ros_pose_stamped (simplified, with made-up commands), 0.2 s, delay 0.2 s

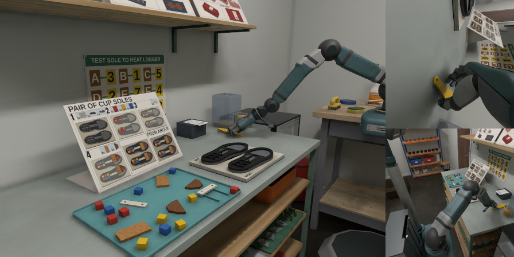R 696 314 19, 69 -23 -68, 30 95 -2, 42, tips 15 18 124, 23 75 125, 7 75 125. Base. Camera -62 1590 422, 62 -75 -25, -77 -64 0
pose: {position: {x: 0.6958, y: 0.3140, z: 0.0193}, orientation: {x: 0.135, y: 0.907, z: -0.067, w: 0.393}}
gripper: {position: 0.0417}
thumb: {thumb_x: 0.0151, thumb_y: 0.0184, thumb_z: 0.1245}
index: {index_x: 0.0234, index_y: 0.0750, index_z: 0.1252}
middle: {middle_x: 0.0065, middle_y: 0.0753, middle_z: 0.1251}
base: {forward: 0.0000, left: 0.0000, turn_left: 0.000}

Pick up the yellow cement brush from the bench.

pose: {position: {x: 0.6962, y: 0.3320, z: 0.0182}, orientation: {x: 0.183, y: 0.925, z: -0.051, w: 0.328}}
gripper: {position: 0.0420}
thumb: {thumb_x: 0.0152, thumb_y: 0.0183, thumb_z: 0.1245}
index: {index_x: 0.0238, index_y: 0.0759, index_z: 0.1255}
middle: {middle_x: 0.0060, middle_y: 0.0759, middle_z: 0.1251}
base: {forward: 0.0001, left: 0.0000, turn_left: 0.000}
